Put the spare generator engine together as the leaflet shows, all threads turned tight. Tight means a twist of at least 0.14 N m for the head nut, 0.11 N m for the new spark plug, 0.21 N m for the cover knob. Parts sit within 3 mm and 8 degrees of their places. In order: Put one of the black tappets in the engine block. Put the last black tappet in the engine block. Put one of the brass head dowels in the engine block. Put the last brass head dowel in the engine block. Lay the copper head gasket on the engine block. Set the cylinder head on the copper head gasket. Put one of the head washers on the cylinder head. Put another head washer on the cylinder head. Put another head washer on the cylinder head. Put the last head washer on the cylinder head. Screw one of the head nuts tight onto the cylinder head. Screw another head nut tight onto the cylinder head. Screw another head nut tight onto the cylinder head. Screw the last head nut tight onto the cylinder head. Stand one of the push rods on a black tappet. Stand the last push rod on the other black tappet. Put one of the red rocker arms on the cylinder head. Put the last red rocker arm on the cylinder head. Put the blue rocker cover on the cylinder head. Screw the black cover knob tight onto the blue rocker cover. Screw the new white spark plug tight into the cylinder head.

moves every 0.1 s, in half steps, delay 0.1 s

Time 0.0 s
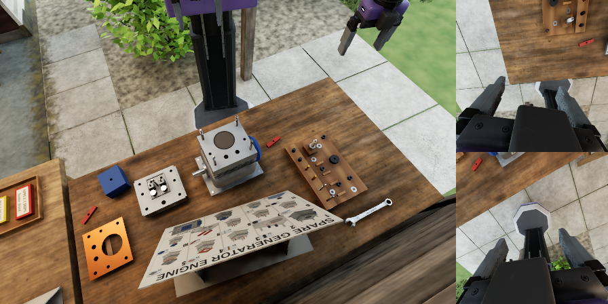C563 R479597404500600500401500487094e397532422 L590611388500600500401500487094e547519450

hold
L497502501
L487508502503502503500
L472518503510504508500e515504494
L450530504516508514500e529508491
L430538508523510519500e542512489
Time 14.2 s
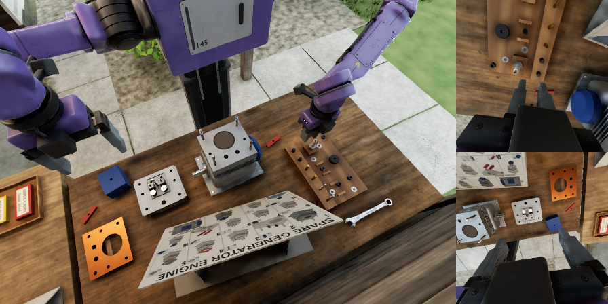C563 R434593299500600500409500458094e372571345 L558657343500600500409501458024e608576407

L478576497e488538473
L492544497
hold
hold
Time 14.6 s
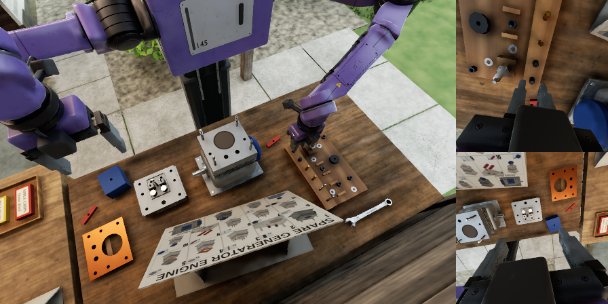C563 R434593299500600500409500458094e372571345 L554669343500600500409500458024e606583401

L500500500
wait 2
L500516500
L501534498
L501546498
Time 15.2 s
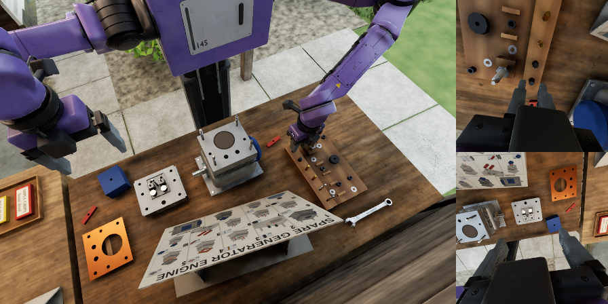C563 R434593299500600500409500458094e372571345 L554670343500600500409500458024e605583401

L501544498500502500500
L500530500
hold
hold
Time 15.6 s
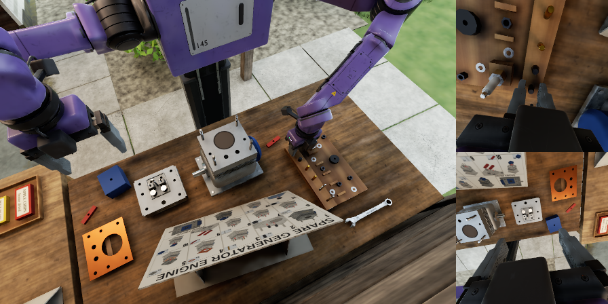C563 R434593299500600500409500458094e372571345 L554677342500600500409500459024e604586399

hold
L500500500500500500496
hold
L500500500500500500496
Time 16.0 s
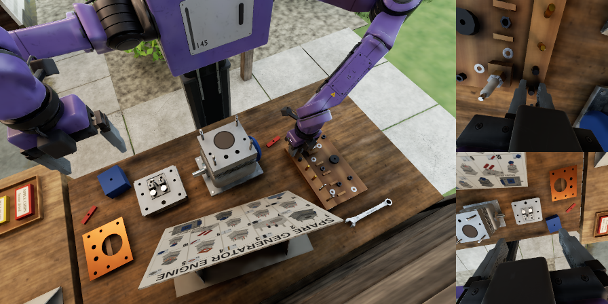C563 R434593299500600500409500458094e372571345 L554678342500600500409500459020e604587399

L500500500500500500496
L500500500500500500496
L500498500500500500496
L500498500500500500496
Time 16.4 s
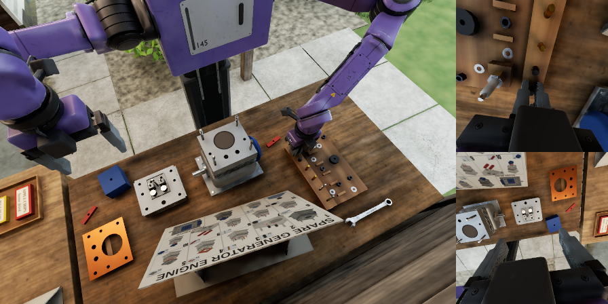C563 R434593299500600500409500458094e372571345 L554678342500600500409500459012e604587399

hold
L500500500500500500497
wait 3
L500484500e506498508
L497466501
